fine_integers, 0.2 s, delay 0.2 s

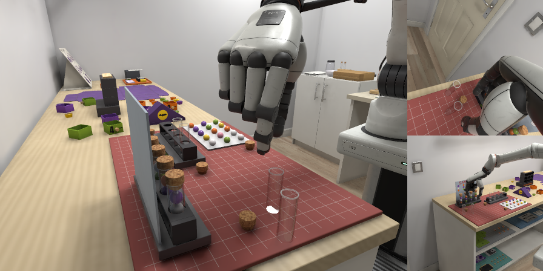R 717 56 144, 2 0 -100, 89 45 2, 33, tips 21 29 177, 21 104 178, 9 61 105, -14 57 94, -31 55 85. Camera 1007 302 277, -52 -78 -35, -83 56 -2
71746,5629,14407,16421,26597,139,3280,2124,2885,17651,2124,10440,17835,867,6150,10542,-1433,5694,9354,-3050,5548,8451

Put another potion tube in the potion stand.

71650,7117,11570,16409,26623,241,3261,2139,2892,17653,2102,10375,17828,830,6218,10539,-1439,5685,9342,-3040,5600,8458
